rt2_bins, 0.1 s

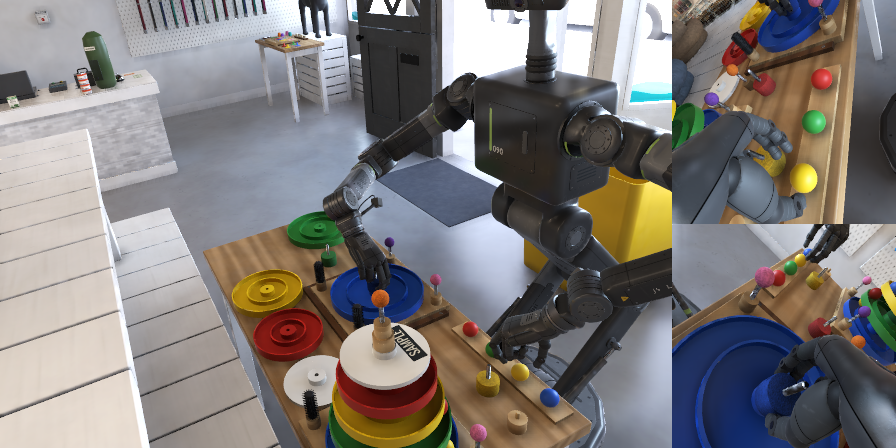R 402 -111 62, -1 -1 -100, -14 99 -1, 35, tips 14 21 124, 24 72 125, 6 71 125, -10 40 61, -21 39 55. L 282 288 61, 0 0 -100, -62 78 0, 47, tips 15 -16 124, 24 -77 126, 6 -78 125, -10 -40 66, -22 -39 60. Base. Camera 890 879 845, -33 -81 -48, -90 42 -10

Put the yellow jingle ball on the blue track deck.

0 128 128 129 128 128 86 201 128 128 128 128 128 128 128 128 128 128 128 128 128 128 128 128 128 128 128 128 128 130 128 128 128 128 128 128 128 128 128 128 128 128 128 128 128 128 128 128
